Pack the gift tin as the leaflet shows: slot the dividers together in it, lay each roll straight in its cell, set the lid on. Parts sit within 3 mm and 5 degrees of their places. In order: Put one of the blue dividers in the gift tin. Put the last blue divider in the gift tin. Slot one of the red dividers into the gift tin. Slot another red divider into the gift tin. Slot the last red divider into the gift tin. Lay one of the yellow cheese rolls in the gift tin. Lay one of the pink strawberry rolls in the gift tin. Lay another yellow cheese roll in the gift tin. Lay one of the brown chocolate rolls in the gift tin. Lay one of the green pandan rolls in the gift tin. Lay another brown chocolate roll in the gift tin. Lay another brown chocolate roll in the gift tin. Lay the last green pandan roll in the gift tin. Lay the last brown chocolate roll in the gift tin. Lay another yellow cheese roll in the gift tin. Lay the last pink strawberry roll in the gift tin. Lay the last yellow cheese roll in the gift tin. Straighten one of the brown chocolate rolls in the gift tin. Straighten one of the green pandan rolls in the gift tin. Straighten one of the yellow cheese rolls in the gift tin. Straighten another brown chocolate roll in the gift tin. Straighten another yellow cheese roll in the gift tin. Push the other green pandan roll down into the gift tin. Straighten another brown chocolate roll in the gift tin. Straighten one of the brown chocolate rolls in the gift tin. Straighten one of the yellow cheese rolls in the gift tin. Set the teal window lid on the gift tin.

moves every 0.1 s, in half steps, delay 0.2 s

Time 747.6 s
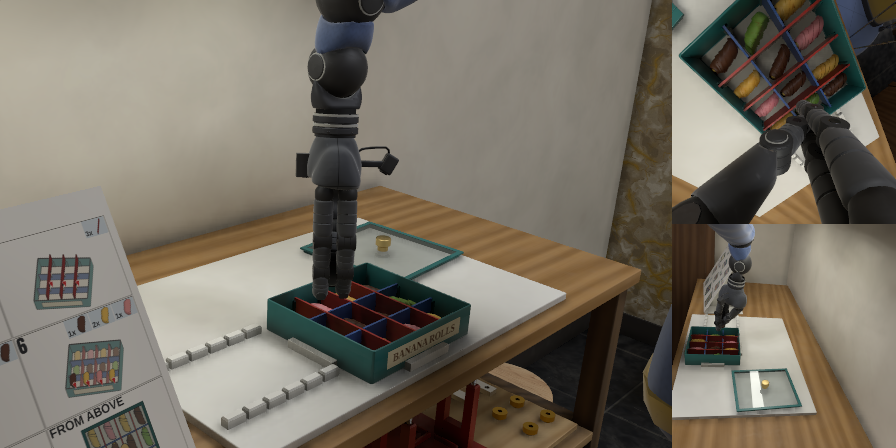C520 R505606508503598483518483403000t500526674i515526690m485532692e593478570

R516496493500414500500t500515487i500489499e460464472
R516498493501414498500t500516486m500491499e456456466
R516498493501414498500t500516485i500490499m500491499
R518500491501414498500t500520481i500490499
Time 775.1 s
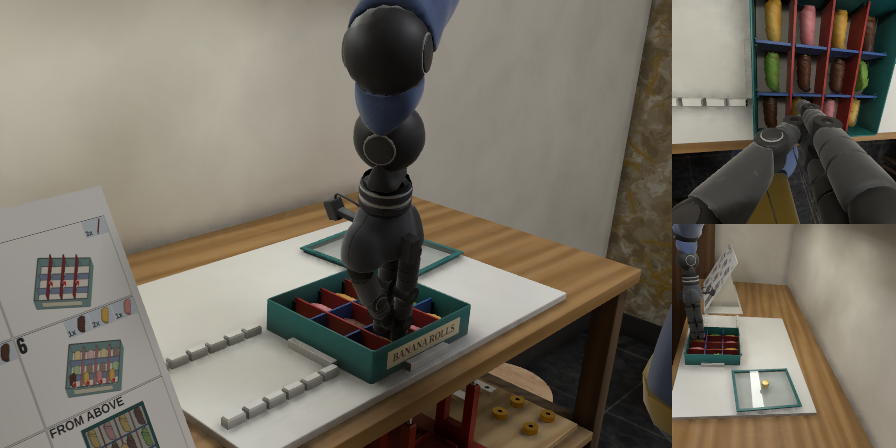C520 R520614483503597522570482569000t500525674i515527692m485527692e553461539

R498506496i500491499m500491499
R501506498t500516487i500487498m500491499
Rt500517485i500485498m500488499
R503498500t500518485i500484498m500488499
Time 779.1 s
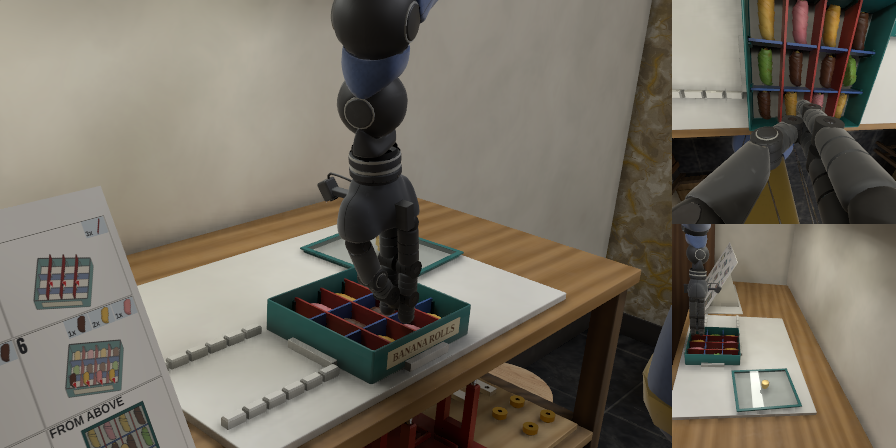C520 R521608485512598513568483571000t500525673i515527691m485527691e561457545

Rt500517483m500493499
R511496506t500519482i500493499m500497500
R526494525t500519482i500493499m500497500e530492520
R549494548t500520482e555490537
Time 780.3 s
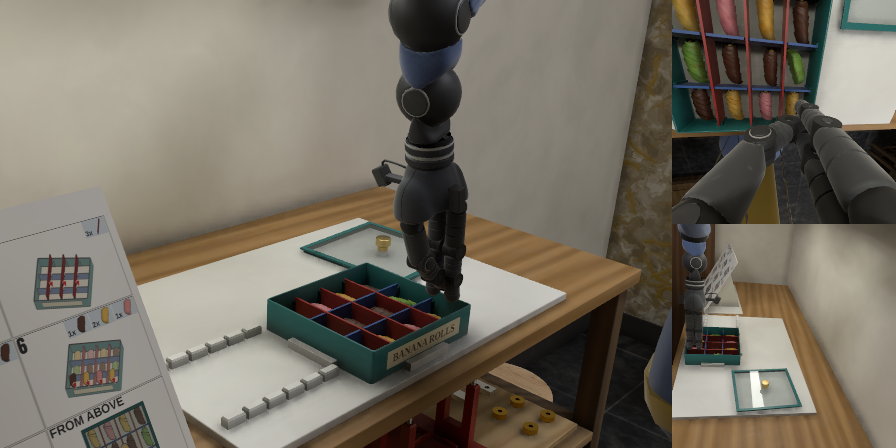C520 R538608503512599512568483571000t500522673i515524691m485526691e581455558

R497504495503500503500e498518506
R489514488510500510500i500496499e486544507
R487524484514500514500e475554505
R492526485514500511500i500497500
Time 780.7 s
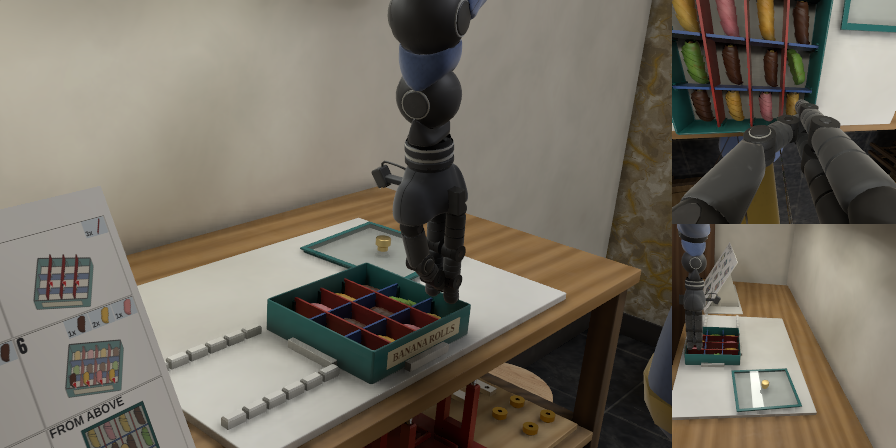C520 R538609503510598514569483571000t500522673i515525691m485526691e581456558

R496524489511500509500
R498520493i500498500
R501512496i500493499
Rt500521483i500490499
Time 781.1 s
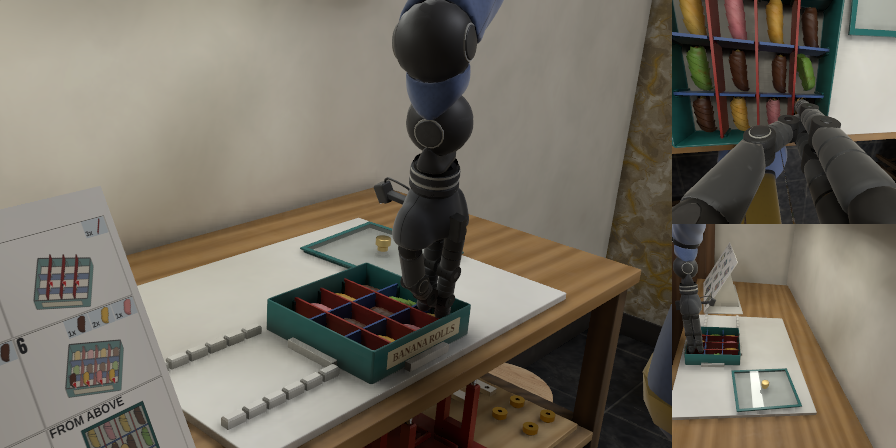C520 R536615501503598522570482569000t500522673i515525691m485526691e574464557

R501500498t500522484m500493499
R501498498m500491499
R503498500t500522485i500489498m500489499
R503498503t500522485i500487498m500487498
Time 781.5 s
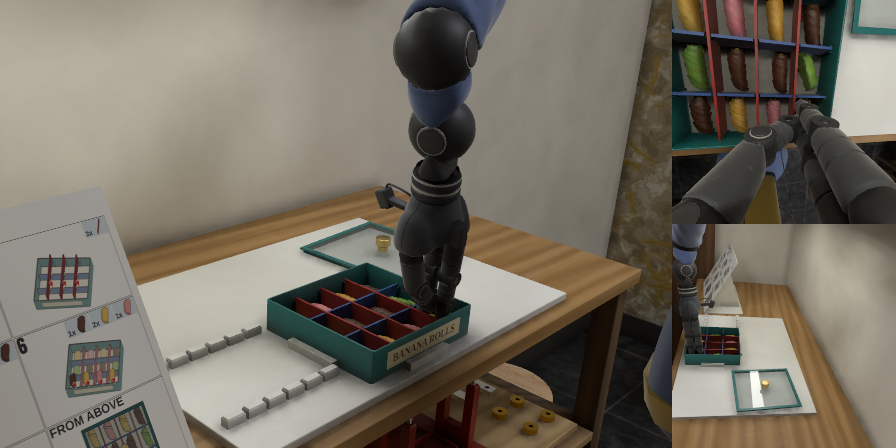C520 R536616501503597522570482569000t500522673i515525691m485526691e574466557

Ri500487498m500485498
Rt500525482i500489499m500482497
R500494497t500524483m500480496
R500488497t500522484m500477495
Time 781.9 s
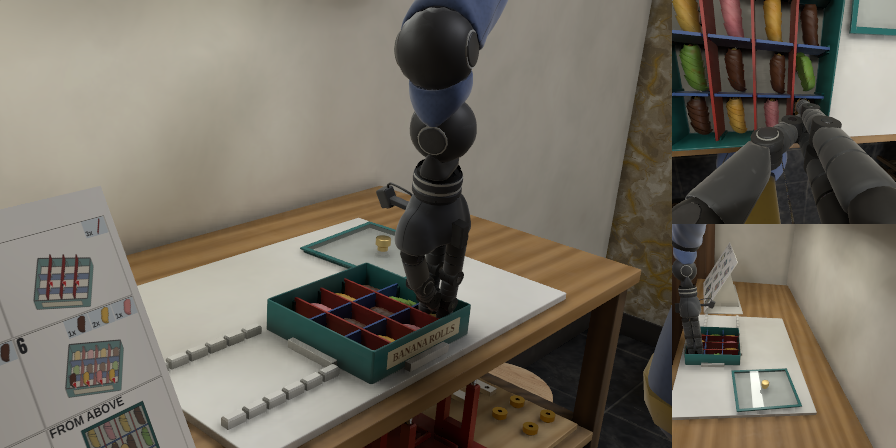C520 R537616501503597522570482569000t500525674i515527692m485527692e574466557

R501480498498500499500i500486498m500476495
R503476503494500495500m500483498
R505472507489500488500t500520484i500486498m500486498
R507468511486500486500t500520483i500489499m500489499
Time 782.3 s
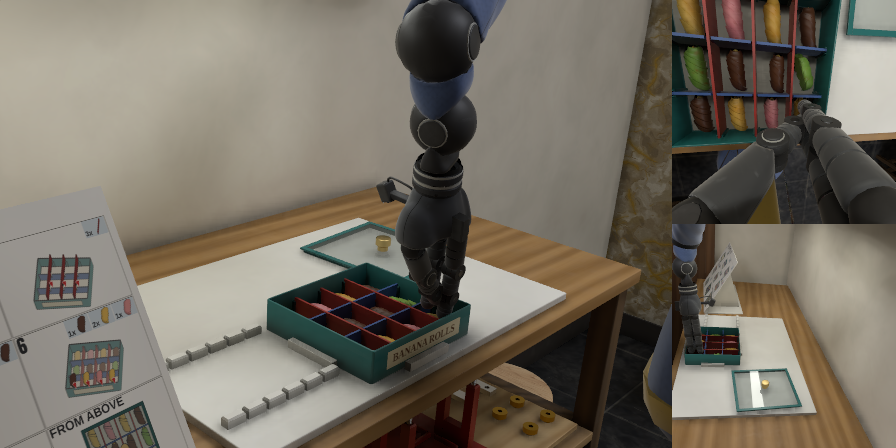C520 R537613501503598521570483569000t500526674i515528692m485526691e575464558

R505470507487500487500t500519483i500491499m500493499
Rt500520482
R501494496t500519482i500486498m500490499
Rt500522480i500486498
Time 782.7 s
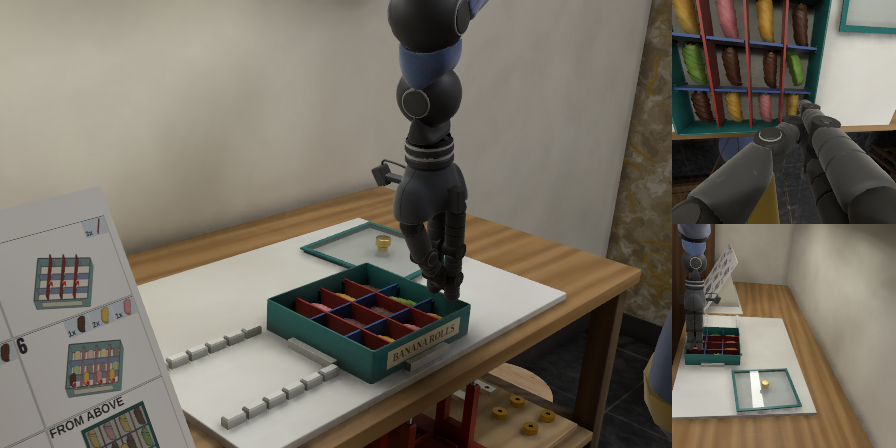C520 R538608503512599513568483571000t500525674i515529692m485529692e583461561

Rt500519482
R497506495503500503500t500524478i500488499
R492518488510500510500t500519481m500493499
R490524484514500514500t500522479
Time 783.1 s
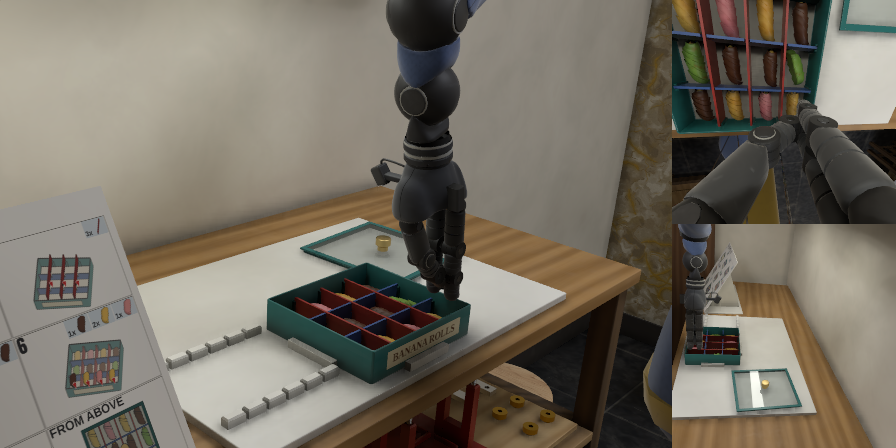C520 R538608503512598513568483571000t500523673i515527691m485526692e583460561

R493526484513500513500t500521479e461516481
R496522489511500509500e472516490
R501520496e486518499
R501512498t500523479i500491499
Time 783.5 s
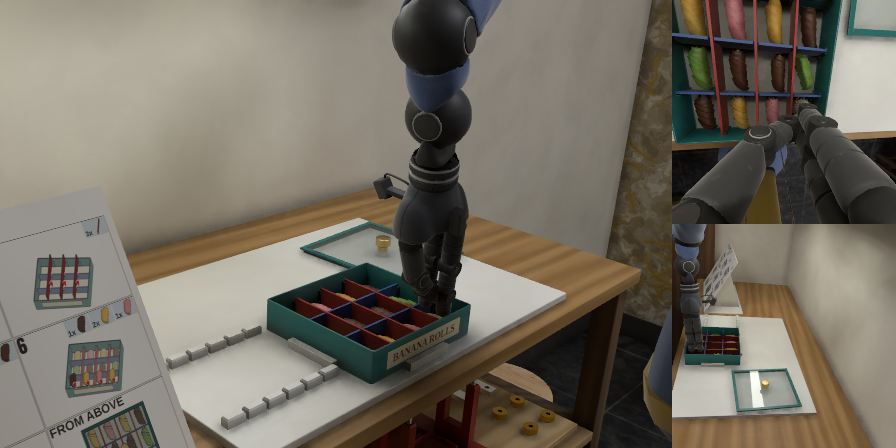C520 R536613501504598521570483569000t500521673i515525691m485525691e576463558

Rt500522480
Rt500523481i500491499
R503498500t500525481i500490499m500492499
R504498501t500525482m500490499
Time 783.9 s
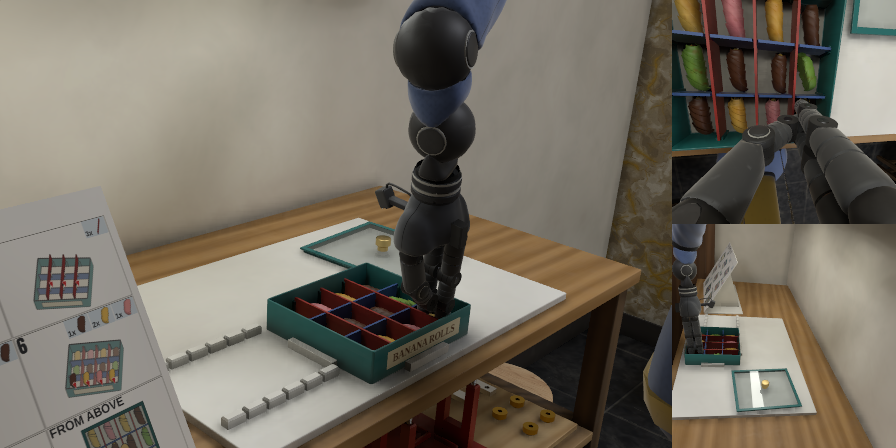C520 R536616501503597522570482569000t500521673i515524691m485525691e574465557

R506498502t500525482i500489498m500488498
Rt500524483i500487498m500486498
Rt500524483m500484498
R500494497t500525482m500482497
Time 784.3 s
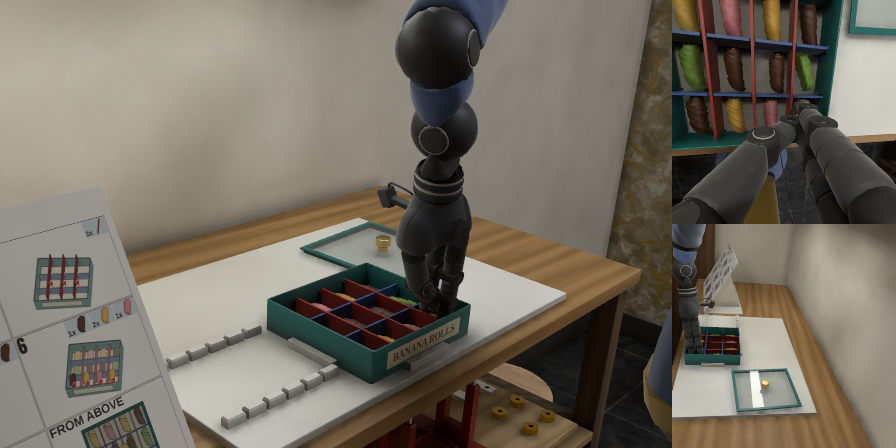C520 R537616502503597522570482569000t500523674i515527692m485525691e575465557

R500488497t500521485m500479496
R500482500497500497500t500520486
R500478503494500495500i500484498m500487498
R503472505490500490500t500520487i500484497m500490498
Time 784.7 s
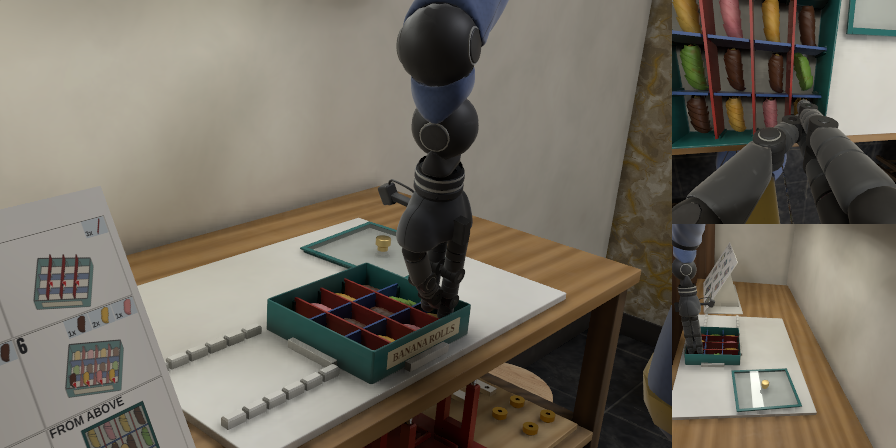C520 R537615501503597522570482569000t500524674i515528692m485525691e575465557

R505466507486500486500t500519486i500485498m500492499
R505470504487500487500m500493499
R502482501t500516486i500484498m500489499
Rt500517485i500485498m500490499
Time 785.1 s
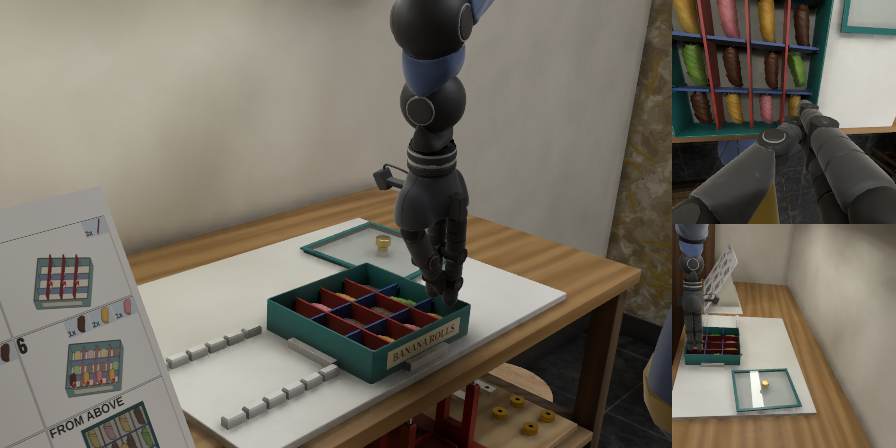C520 R538609503510598514569483571000t500525674i515529692m485527691e581461560

Rt500517485m500491499
Rt500518484i500486498
R490498510t500519483i500487498m500492499
R467498530t500525477e507498504
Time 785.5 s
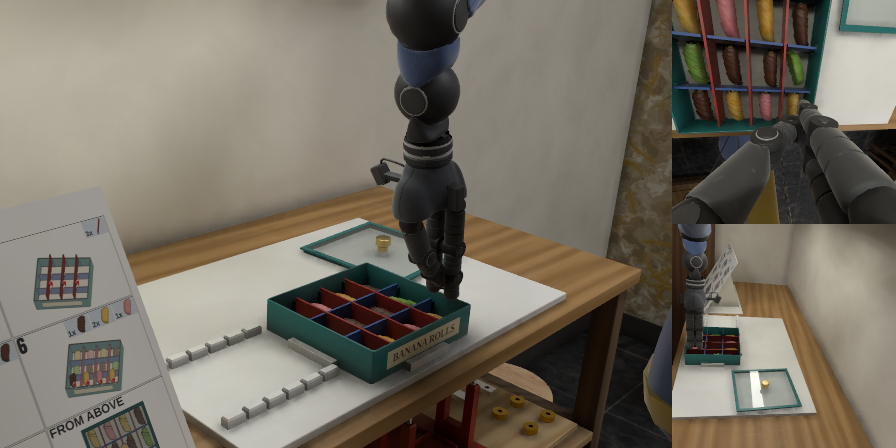C520 R538608503512598513568482571000t500523674i515527692m485527692e583460561

R450498547t500520481i500489499m500493499e506498502
R446498549t500523478e503502503
R458498538500500500500t500523478m500494499e500508503
R480498517t500520481e502504501
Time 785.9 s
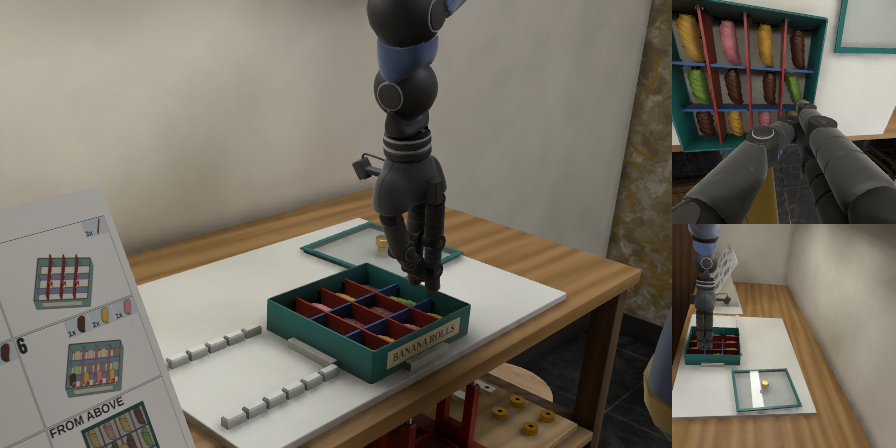C520 R531608510512598513568482571000t500522673i515526691m485526691e584460561

R496498502t500519481
hold
Rt500521480
Rt500521481
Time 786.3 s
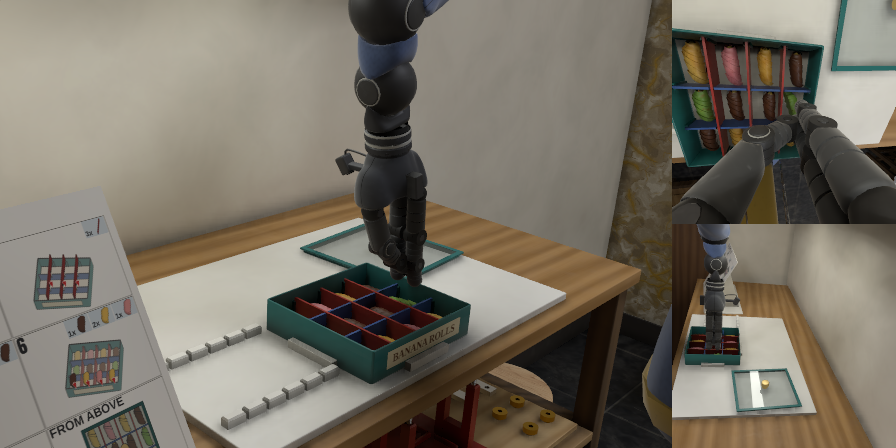C520 R527608514512598512568483571000t500520673i515524691m485524691e584460561

hold
Rt500521480
hold
R498496496t500521481i500493499
hold
R500498497
R501500498502500501500t500522480
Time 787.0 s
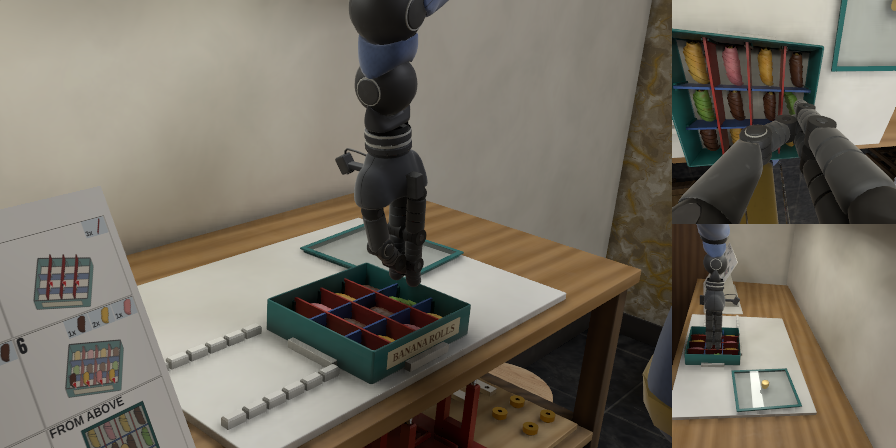C520 R527608514512598513568483571000t500519673i515523691m485523691e584460561

R504508501509500508500t500522481
R507518501516500516500t500522480
R510524500517500517500t500522481
R510522500514500514500
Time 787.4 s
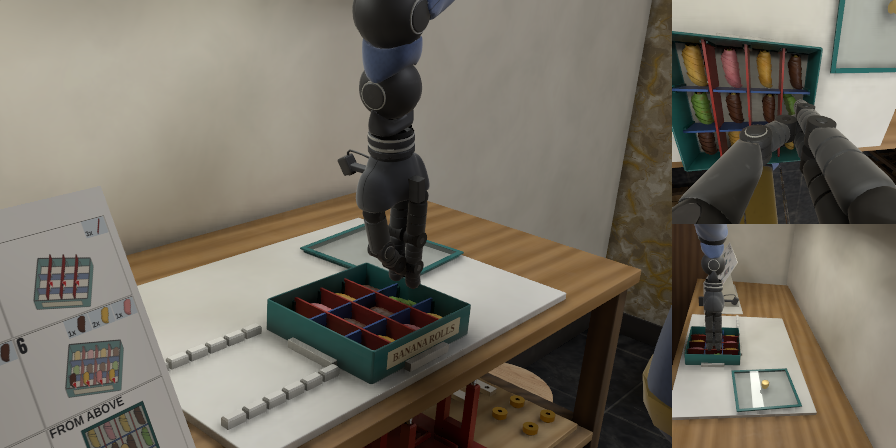C520 R527609515509598516569482570000t500519673i515523691m485523691e583460561

R508520499508500509500
R504516498
R501508498
R500502497t500523482i500492499m500495500
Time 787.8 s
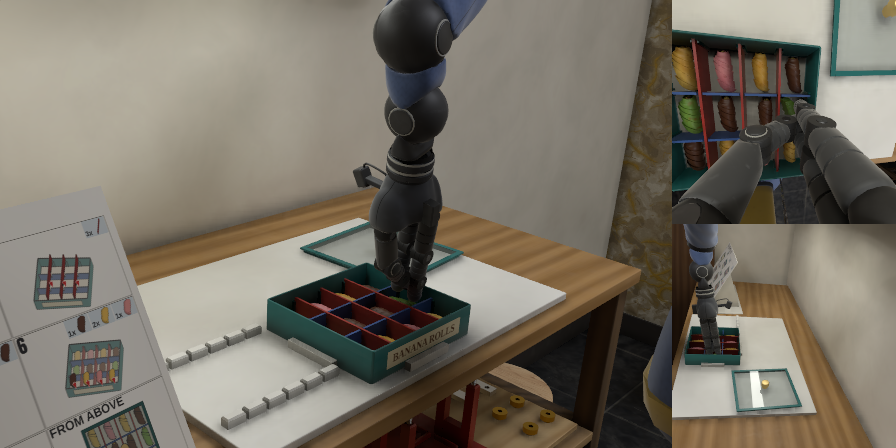C520 R529614515500597524570483569000t500519673i515523691m485523691e582463561

R497498495t500524483m500494499
R493498489t500524483i500491499m500492499
R490498487t500523485i500489498m500490499
R490500487t500522485m500488498
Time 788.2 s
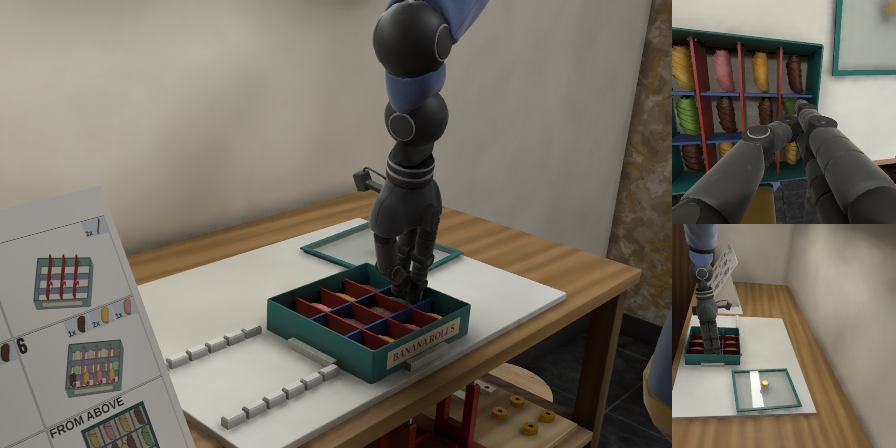C520 R528615515500597524570483569000t500522673i515525691m485524691e581464561

R489500488t500521485i500487498m500483497
R489500488t500521486i500489499m500481496
R490500487t500525481i500490499
R490500487t500523483i500487498m500480496
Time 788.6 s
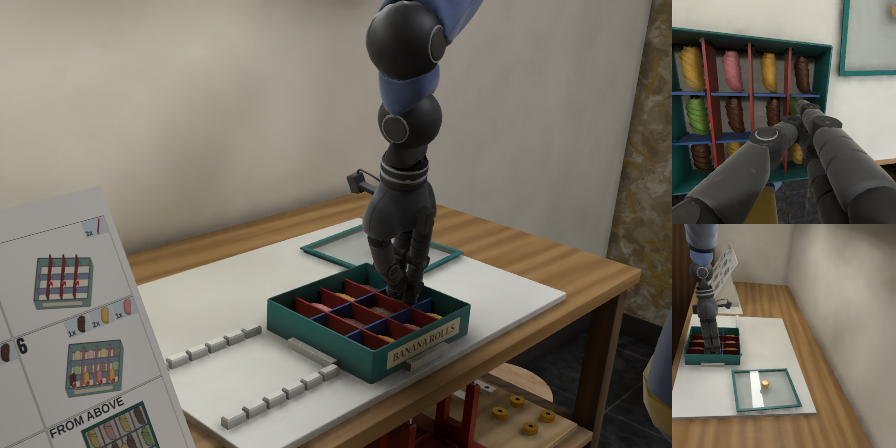C520 R526615513500597524570483569000t500525673i515526691m485526691e578465559

Rt500522483i500483498m500478495
Rt500522485i500484497m500475493
R500492497t500521485i500486498m500473493
R500484500m500471492
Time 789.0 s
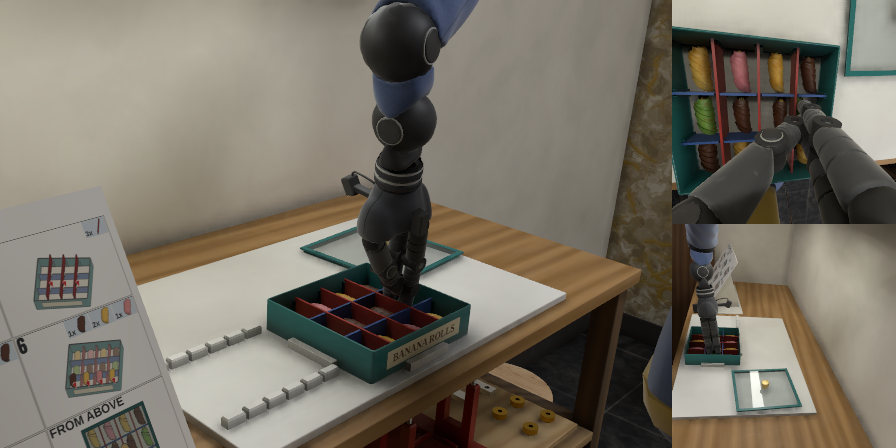C520 R525616511500597524570483569000t500526673i515529692m485526691e576465558

R502474504495500496500t500517488i500483497m500468491e521482507
R506468508489500488500i500485498m500469492
R508466512486500483500m500485498
R508472512484500482500i500484498m500490499
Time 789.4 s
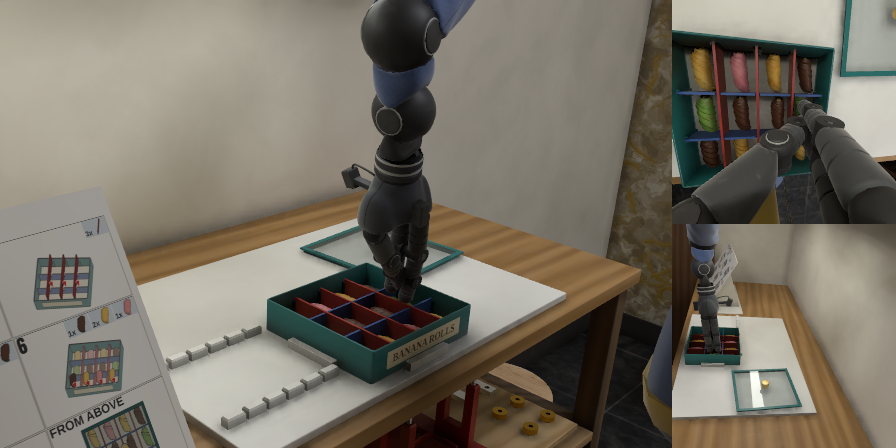C520 R525612512502598522570483569000t500527673i515528691m485524690e577463558

R505482507487502487500i500485498m500490499
R502492501i500485498m500490499
Rt500517487i500487499m500490499
hold
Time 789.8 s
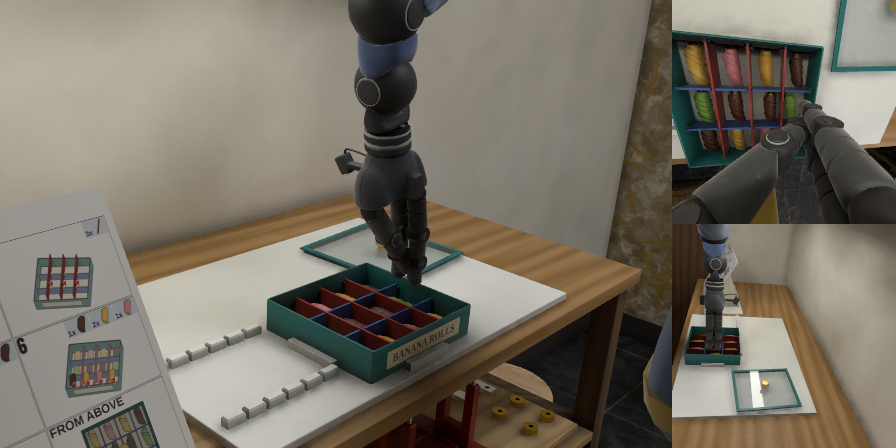C520 R527608514512598513569482571000t500528673i515529692m485527691e583460561

R500500497502500501500t500516486i500488499m500490499
R503508497508500509500t500517485i500489499m500491499
R505518497516500516500t500518484i500491499m500492499
R507524498517498517500t500519483i500491499m500493500
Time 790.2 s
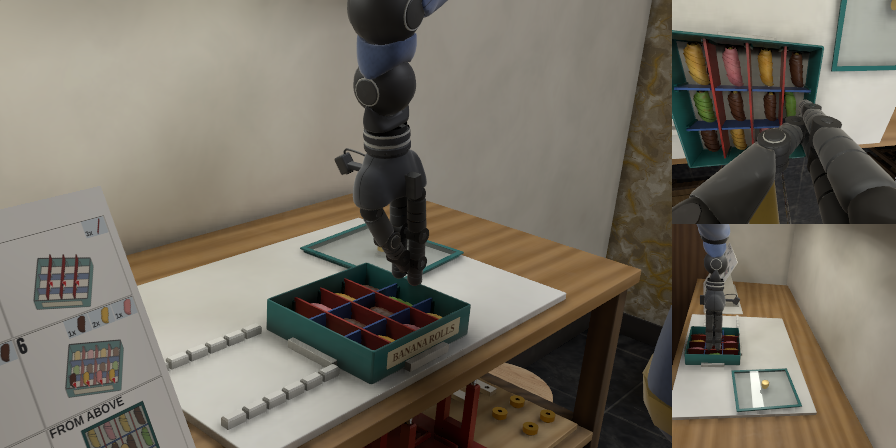C520 R526608514512598513569482570000t500527673i515530692m485528691e583460561

R507524498516498516500t500520482i500490499
R507522498t500520481m500494500
R504518498t500522478m500493499
R501510498t500520481m500491499e497508500
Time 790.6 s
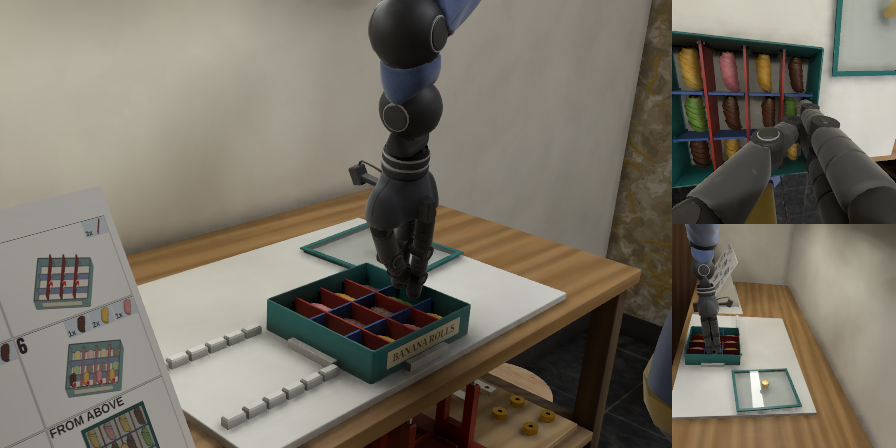C520 R528613514501597524570483569000t500525673i515530692m485527691e581463560

Rt500519483i500491499m500487498
R497498495t500520484i500491499m500485498
R494496492t500524482i500491499m500484498
R493498489t500526480i500491499m500482497
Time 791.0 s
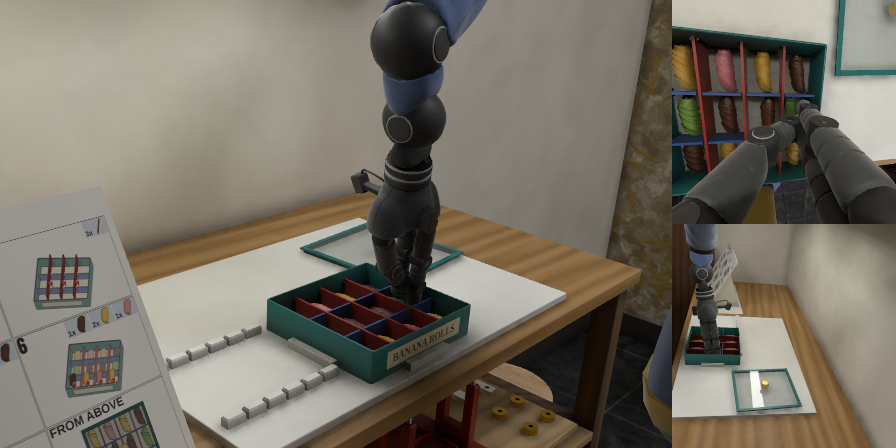C520 R528616514500597524570483569000t500523673i515527692m485526691e580464560

R492498488t500523484m500481497
R492500488i500490499m500479496
R490500490t500520486i500489499m500477495
R492500491m500474494
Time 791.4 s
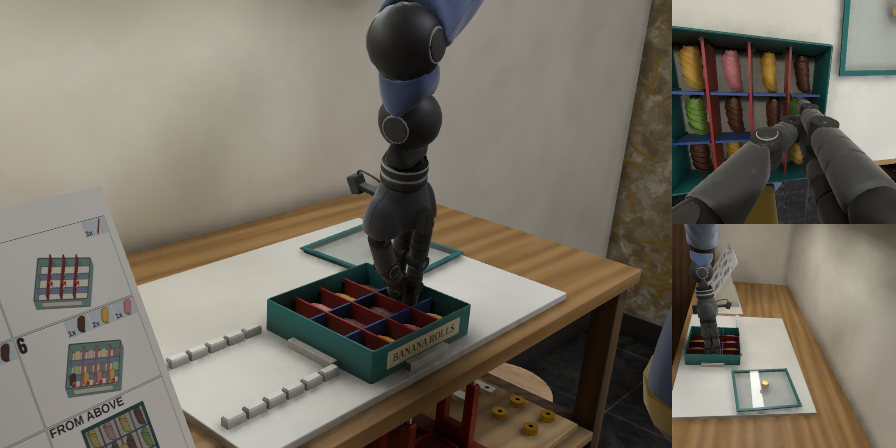C520 R526616513500597524570483569000t500524674i515528692m485526692e578465559

R492498491t500520486m500474493
R495498491t500519488m500471492
Rm500470491
R500492497t500517488m500469491
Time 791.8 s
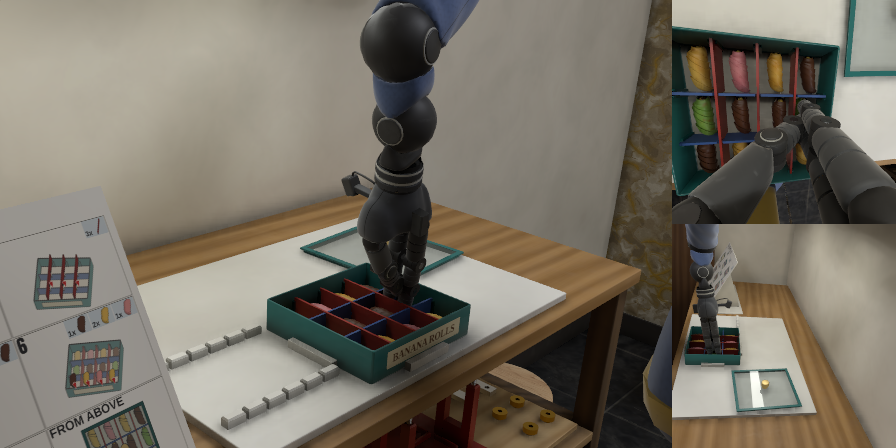C520 R525616511500597524570482569000t500526674i515529692m485525691e576465558

R501482498t500515490i500489499m500467491
R503472503495500496500m500465490
R505468509490502490500m500476495
R508468515484502484500m500484497
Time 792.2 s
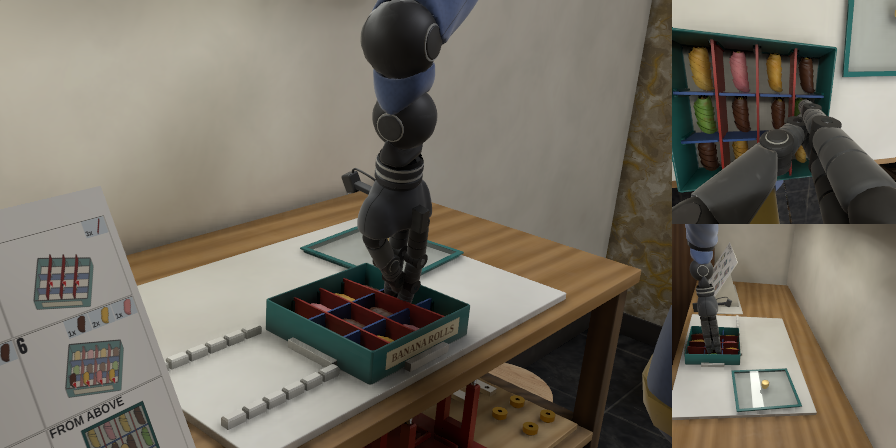C520 R525614511501597524570483569000t500527674i515530692m485523690e576464558

R510472513481500482500t500515489m500487499
R506480508487500487500i500489499m500487499
Rt500514488i500490499m500487498
Rt500515487i500490499m500491499
